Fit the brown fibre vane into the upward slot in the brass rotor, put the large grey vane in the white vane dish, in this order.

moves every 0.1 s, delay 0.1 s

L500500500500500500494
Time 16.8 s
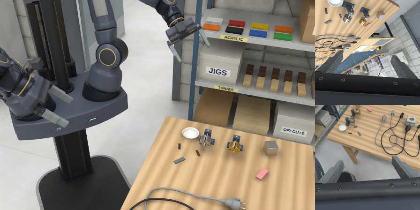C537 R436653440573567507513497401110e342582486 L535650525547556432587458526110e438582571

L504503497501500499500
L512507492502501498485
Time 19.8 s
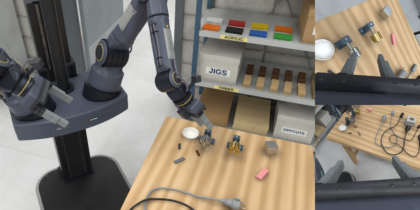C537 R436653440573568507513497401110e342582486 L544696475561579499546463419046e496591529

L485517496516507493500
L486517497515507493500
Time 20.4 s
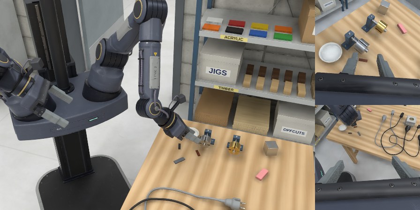C537 R436653439573568507513497401110e342582486 L535708472573567515530489405043e494601507

L495520500511504495500
L500523501
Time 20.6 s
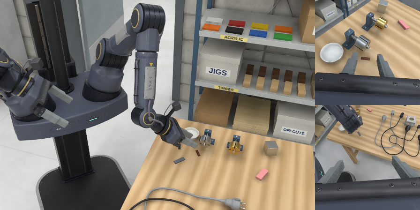C537 R436653440573568507513497401110e342582486 L534712472577561519526498403043e493605500

L503523502501501500500
L505521502
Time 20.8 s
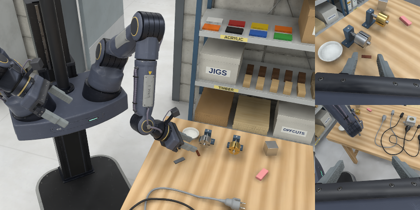C537 R436653439573568507513497401110e342582486 L534717472577560520525500403043e492610495

L504515502500500500500
hold
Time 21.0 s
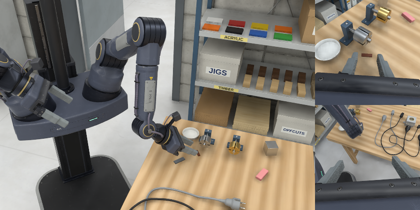C537 R436653440573568507513497401110e342582486 L535721472577560520525500403043e493613492

hold
hold
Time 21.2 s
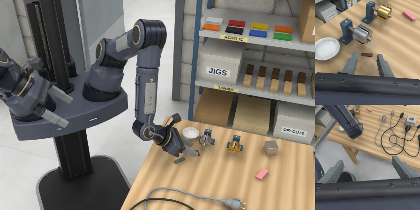C537 R436653439573568507513497401110e342582486 L535722473577560520525500403043e494614491

hold
hold
L500499501
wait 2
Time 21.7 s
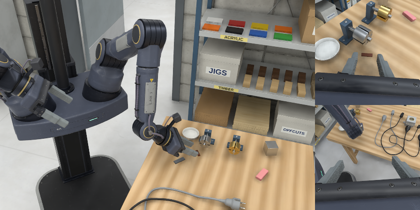C537 R436653440573568507513497401110e342582486 L535722473577560520525500403043e494614491

L502503502500499500500
L506506503
L508508504
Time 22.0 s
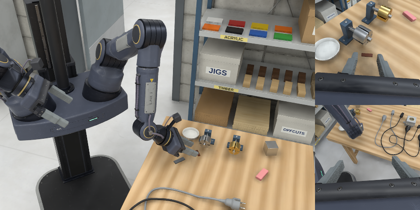C537 R436653440573567507513497401110e342582486 L536722473577560520525500403043e494615491

L508506503
L506504503
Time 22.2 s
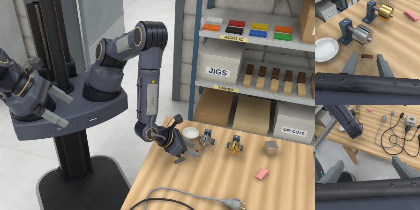C537 R436653439573568507513497401110e342582486 L538724473577560520525500403043e495616491

L504503502
L502502501
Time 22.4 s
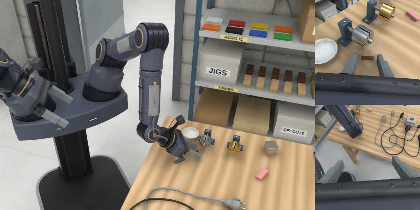C537 R436653440573568507513497401110e342582486 L539725474577560520526500403043e496617491

L501501501
hold
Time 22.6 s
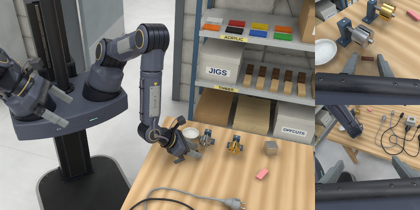C537 R436653440573568507513497401110e342582486 L540726474577560520525500403043e496617491

hold
L500500501500500500460
L500500501500500500460
L500500501500499500460
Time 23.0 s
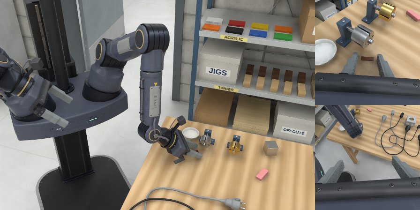C537 R436653439573567507513497401110e342582486 L540726474577560520525500403043e496617491

hold
L500500502500500500470
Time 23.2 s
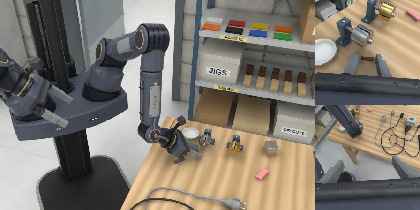C537 R436653439573567507513497401110e342582486 L540726474577560521526500403030e496618490

hold
L499499500
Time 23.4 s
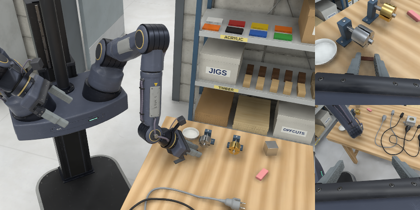C537 R436653440573568507513497401110e342582486 L540726474577560521526500403029e496618490

L492494499e500497502
L485488497
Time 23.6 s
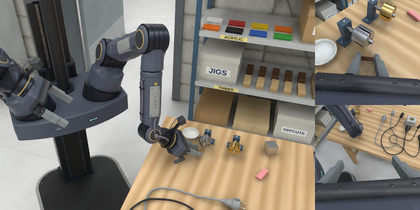C537 R436653440573568507513497401110e342582486 L540726474577560521526500403029e496618490

L480483495
L478482495
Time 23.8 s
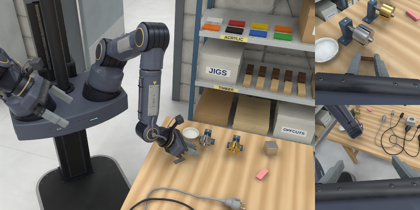C537 R436653440573568507513497401110e342582486 L537724473577560521526500403029e495616491

L485487497
hold
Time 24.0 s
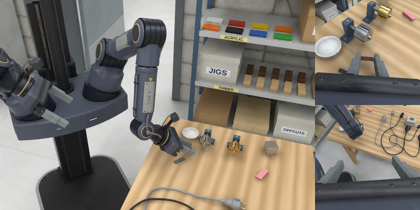C537 R436653440573568507513497401110e342582486 L532720472577560520526500403029e493613492

hold
hold
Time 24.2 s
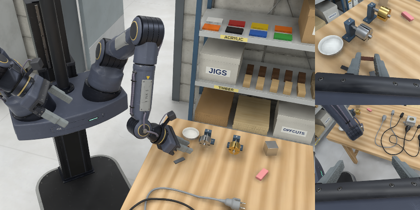C537 R436653440573567507513497401110e342582486 L531719472577560521526500403029e492612492

L500497501497498500500
L501495501493496500500
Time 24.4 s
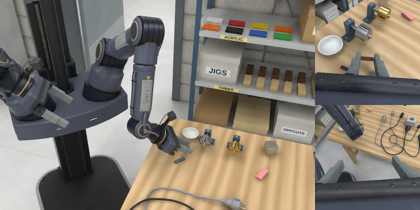C537 R436653439573568507513497401110e342582486 L531719472577560521526500403029e492612492

L502492501489493500500
L502491501487491500500
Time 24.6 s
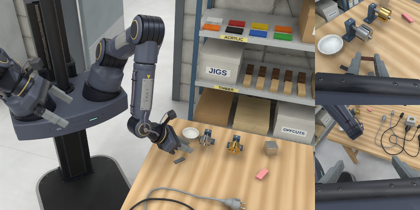C537 R436653439573568507513497401110e342582486 L531718472577561520528496404029e492611493

L502491501485490500500
L503491501485490500500
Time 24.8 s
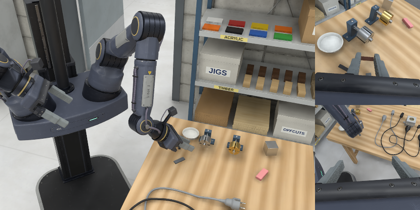C537 R436653440573567507513497401110e342582486 L532716472575563519535487407029e493609495

L503491501488492500500
L502493501492495500500e498493506
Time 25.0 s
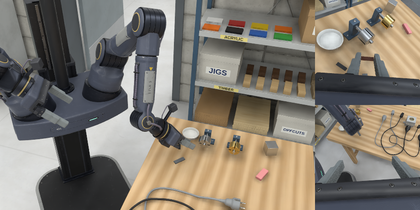C537 R436653440573567507513497401110e342582486 L532714472574565518541477412029e493607498

L500499503496496501500e483493496
L499502505497496502500e455492481
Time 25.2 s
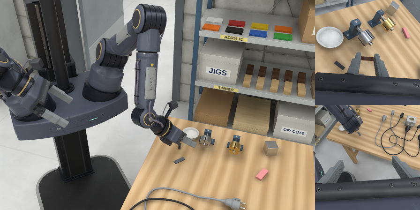C537 R436653440573568507513497401110e342582486 L533713472573566516545471416029e493605500

L502495501494495500500e432490476
L505486497489493499500e439491485
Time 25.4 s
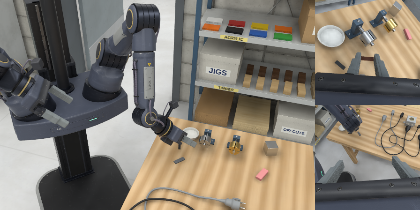C537 R436653440573568507513497401110e342582486 L533714473572567517548470417029e485604496

L507485499486491499500e454495492
L509488502485489500500e466498495
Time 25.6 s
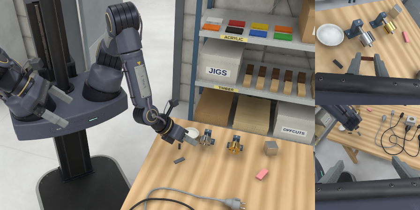C537 R436653439573568507513497401110e342582486 L534711472572568516551464422029e471602492

L508490502485489500500e474500496
L508491501485488501500e484500498
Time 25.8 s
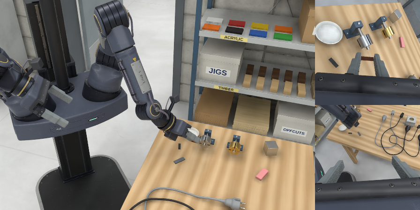C537 R436653440573568507513497401110e342582486 L536709472571570514557455431029e464601491

L508491502486488501500e490499500
L509492502486488501500e494498501
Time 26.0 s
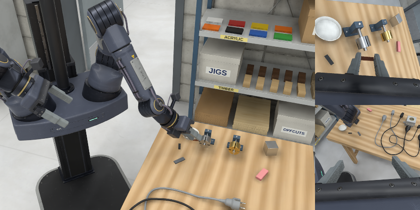C537 R436653439573567507513497401110e342582486 L537707472569571512563449442029e460601491

L509492502485488501500e497498502
L509492502486488501500e500497503
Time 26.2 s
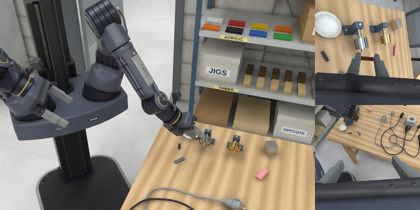C537 R436653439573568507513497401110e342582486 L539705472568573511568444453029e458600491

L510493502486488502500e503497504
L510493502486488502500e505497504
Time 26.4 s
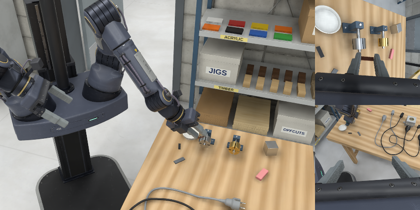C537 R436653439573567507513497401110e342582486 L541704473566574509572440466029e458600492

L510494502486488502500e506496504
L510494502486487502500e508496504
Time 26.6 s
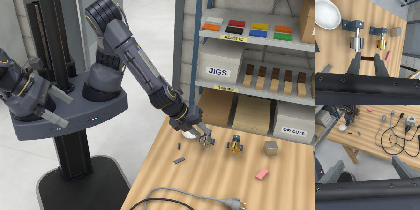C537 R436653439573568507513497401110e342582486 L543702473564576507576438478029e459599493

L510495502487487502500e509497505
L511494502487487503500e510497505
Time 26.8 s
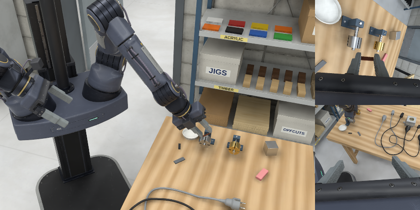C537 R436653440573567507513497401110e342582486 L545701473563578505578438492029e461598494

L511495502487487503500
L511496501487486503500
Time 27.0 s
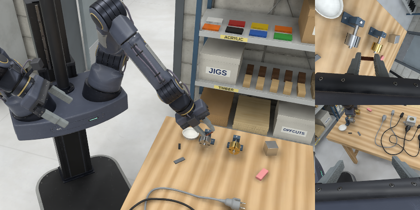C537 R436653439573568507513497401110e342582486 L548700473561579503579439505029e463597495

L510497501487487502500
L511497501487487503500
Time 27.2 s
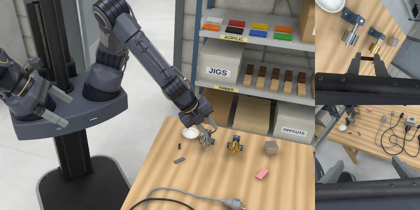C537 R436653440573567507513497401110e342582486 L550699473559581502579442519029e465597496

L511497502488487503500
L511498502488486504500
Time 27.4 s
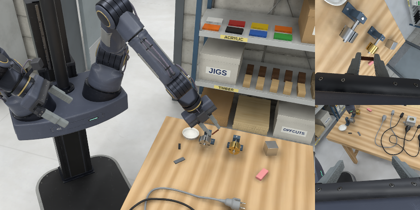C537 R436653439573567507513497401110e342582486 L552699473557582500578446532029e467596497

L511499501487486503500
L511501501488486503500
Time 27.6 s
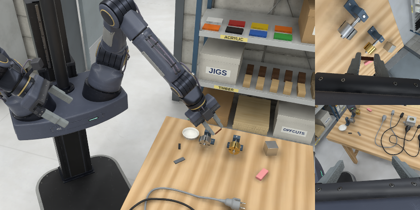C537 R436653440573568507513497401110e342582486 L555698474555583498575451545029e470596498

L511501501488486504500
L511503500488486504500
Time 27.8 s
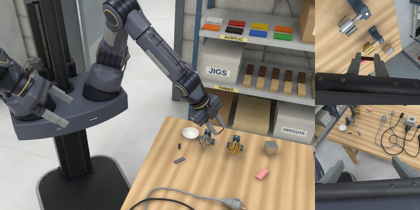C537 R436653440573568507513497401110e342582486 L557699474554584496571457556029e472596498

L510504501488486504500
L510505500489486504500
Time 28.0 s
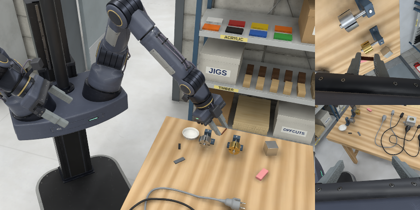C537 R436653440573568507513497401110e342582486 L560699474552585494565465567029e475597499

L509505500489486505500
L508507500489486505500
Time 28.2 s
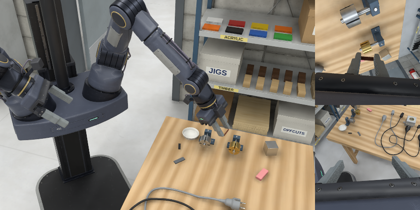C537 R436653440573568507513497401110e342582486 L562700474550586492559473576029e478598499

L507508500489485505500
L506509499489485505500
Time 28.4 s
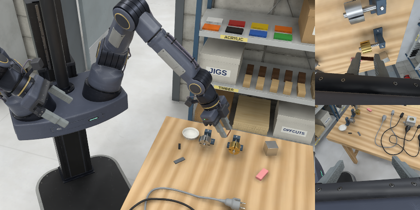C537 R436653440573568507513497401110e342582486 L564702474548587491551481584029e480599498

L505509499490486504500
L504508499492489503500
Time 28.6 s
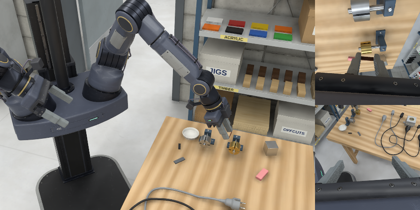C537 R436653440573568507513497401110e342582486 L565704473546588489542490590029e482601497

L504507500494492503500
L505507499496496502500e505509494
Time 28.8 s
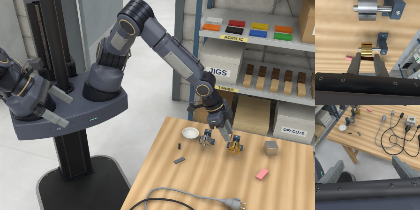C537 R436653440573568507513497401110e342582486 L566706473545589487534496594029e483603496

L506508499
L504505499
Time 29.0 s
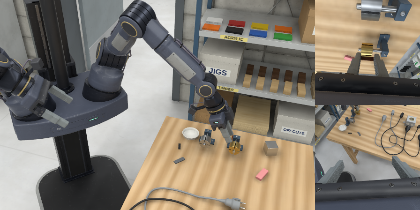C537 R436653440573568507513497401110e342582486 L568708473543589486531500595029e485604495

hold
L500499501
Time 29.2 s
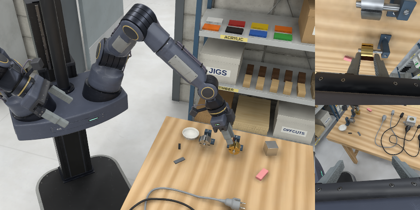C537 R436653439573568507513497401110e342582486 L569709472543589486531500595029e486606494

hold
hold
L502501499
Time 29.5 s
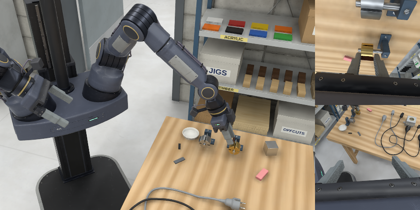C537 R436653440573568507513497401110e342582486 L569709472543589486531500595029e486606494

L505503497500499501500
L505504498e500510490
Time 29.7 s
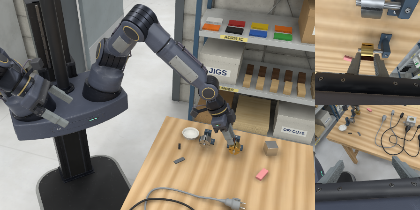C537 R436653440573568507513497401110e342582486 L570710472543589486531500595029e486606494

L502502499500500500500
L499501500
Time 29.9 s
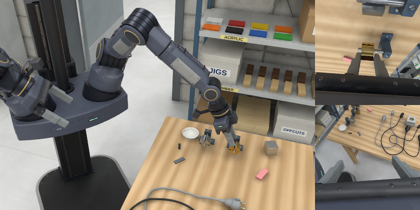C537 R436653439573568507513497401110e342582486 L571711471543589486530500595029e486608492

L499501501e497504495
L500501501e497506493
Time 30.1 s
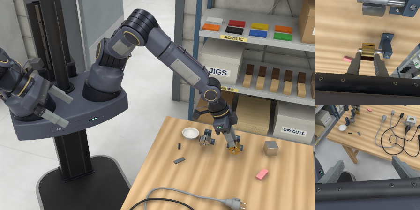C537 R436653440573568507513497401110e342582486 L571711471543589486530500595029e486609492

L500501500e497506494
L501500500e498505495
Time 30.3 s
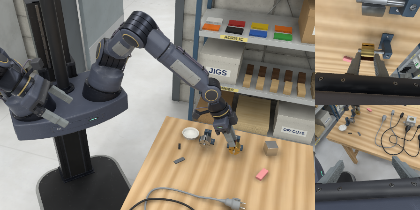C537 R436653440573568507513497401110e342582486 L571711471543589486530500595029e485610490

L501500500e499505495
L502500500e499505495
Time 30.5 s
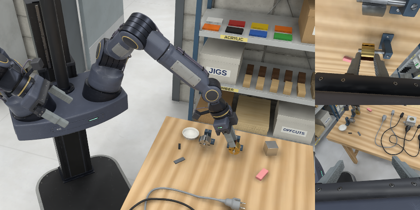C537 R436653440573568507513497401110e342582486 L571712471543589486530500595029e485611489

Le499505495
L502500500500500499500
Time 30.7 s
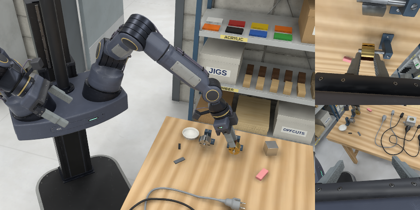C537 R436653440573567507513497401110e342582486 L571712471542590486530500595029e485611488

L502500500500500498500
L502501500499500497500
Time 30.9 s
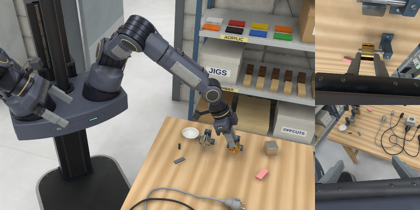C537 R436653440573567507513497401110e342582486 L571712471543589486530500595029e484612488

L501501501498500496500e498500500
L500502500498500495500
